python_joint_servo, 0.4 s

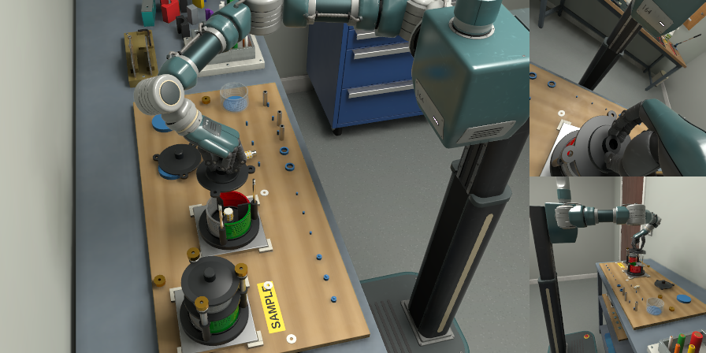R joints 93 19 -98 65 128 -102 -117, 525 -28 221, 0 1 -100, -97 26 0, 20, tips 15 27 124, 25 62 126, 7 61 125, -10 43 56, -22 42 51. Torso joints 792. Base. Camera 627 813 1088, -15 -67 -73, -97 22 0
arm.servo_j([1.625, 0.323, -1.719, 1.128, 2.242, -1.782, -2.050])
arm.gripper.move(0.020)
arm.move_thumb(0.015, 0.027, 0.124)
arm.move_index(0.025, 0.062, 0.126)
arm.move_middle(0.007, 0.061, 0.125)
arm.move_ring(-0.010, 0.043, 0.056)
arm.move_little(-0.022, 0.042, 0.051)
torso.move(0.792)
base.move(0.000, 0.000, 0.000)

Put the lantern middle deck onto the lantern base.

arm.servo_j([1.603, 0.288, -1.720, 1.117, 2.205, -1.792, -2.107])
arm.gripper.move(0.005)
arm.move_thumb(0.017, 0.048, 0.117)
arm.move_index(0.022, 0.049, 0.122)
arm.move_middle(0.006, 0.053, 0.122)
arm.move_ring(-0.011, 0.043, 0.056)
arm.move_little(-0.021, 0.041, 0.052)
